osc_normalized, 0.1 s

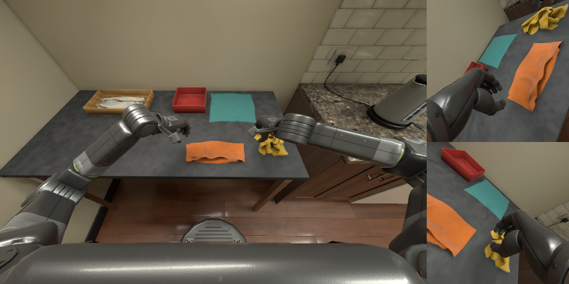R 442 -190 139, 13 0 -99, 99 7 13, 24, tips 15 28 124, 21 66 125, 4 66 125, -13 66 121, -27 69 109. L 445 129 129, 8 0 -100, -83 55 -7, 24, tips 15 -27 124, 21 -66 125, 4 -66 125, -13 -67 122, -27 -68 110. Base. Head 0 53. Camera 66 -1 593, 60 0 -80, 0 -100 0

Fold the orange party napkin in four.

[0.019, 0.064, -0.042, 0.000, 0.021, 0.017, 0.45, 0.000, 0.000, 0.000, 0.000, 0.000, 0.000, 0.000, 0.000, 0.000, 0.000, 0.000, 0.000, 0.000, 0.000, 0.000, 0.019, -0.025, -0.039, -0.007, 0.018, 0.073, 0.46, 0.000, 0.000, 0.000, 0.000, 0.000, 0.000, 0.000, 0.000, 0.000, 0.000, 0.000, 0.000, 0.000, 0.000, 0.000, 0.000, 0.000, 0.000, 0.000, 0.000]
